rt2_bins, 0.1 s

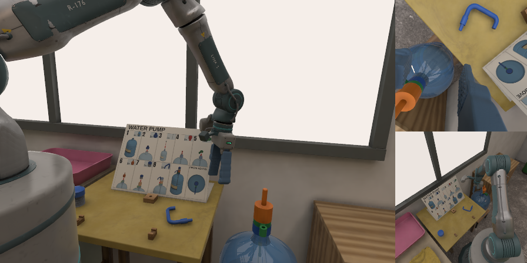R 545 -256 169, -3 13 -99, 73 68 7, 70. Base. Camera -159 -501 465, 90 39 -21, 41 -91 3

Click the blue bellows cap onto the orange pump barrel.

0 122 148 127 135 132 117 40 128 128 128
